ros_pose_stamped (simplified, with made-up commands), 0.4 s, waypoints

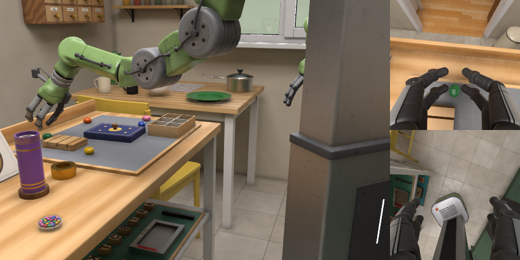R 367 -271 105, 4 2 -100, -40 -91 -3, 126, tips 18 -74 147, 18 74 147, -18 74 147, -18 -74 147. L 604 565 73, 37 44 -82, 77 -64 1, 24, tips 18 20 147, 18 -20 146, -18 -20 146, -18 20 146. Base. Camera -620 578 377, 88 -38 -29, -40 -92 0
right_pose: {position: {x: 0.3669, y: -0.2714, z: 0.1050}, orientation: {x: -0.978, y: 0.206, z: -0.017, w: 0.011}}
right_gripper: {position: 0.1261}
right_thumb: {thumb_x: 0.0184, thumb_y: -0.0738, thumb_z: 0.1467}
right_index: {index_x: 0.0184, index_y: 0.0736, index_z: 0.1467}
right_middle: {middle_x: -0.0184, middle_y: 0.0736, middle_z: 0.1467}
right_ring: {ring_x: -0.0184, ring_y: -0.0736, ring_z: 0.1467}
left_pose: {position: {x: 0.6044, y: 0.5651, z: 0.0725}, orientation: {x: -0.862, y: -0.407, z: -0.273, w: 0.126}}
left_gripper: {position: 0.0244}
left_thumb: {thumb_x: 0.0185, thumb_y: 0.0202, thumb_z: 0.1465}
left_index: {index_x: 0.0184, index_y: -0.0202, index_z: 0.1464}
left_middle: {middle_x: -0.0184, middle_y: -0.0203, middle_z: 0.1465}
left_ring: {ring_x: -0.0184, ring_y: 0.0204, ring_z: 0.1465}
base: {forward: 0.0000, left: 0.0000, turn_left: 0.000}

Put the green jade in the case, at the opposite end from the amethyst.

right_pose: {position: {x: 0.3670, y: -0.2712, z: 0.1050}, orientation: {x: -0.978, y: 0.206, z: -0.018, w: 0.012}}
left_pose: {position: {x: 0.6052, y: 0.5644, z: 0.0615}, orientation: {x: -0.863, y: -0.406, z: -0.271, w: 0.130}}
left_gripper: {position: 0.0297}
left_thumb: {thumb_x: 0.0184, thumb_y: 0.0242, thumb_z: 0.1465}
left_index: {index_x: 0.0184, index_y: -0.0242, index_z: 0.1464}
left_middle: {middle_x: -0.0184, middle_y: -0.0243, middle_z: 0.1465}
left_ring: {ring_x: -0.0184, ring_y: 0.0244, ring_z: 0.1465}
base: {forward: 0.0001, left: 0.0000, turn_left: 0.000}
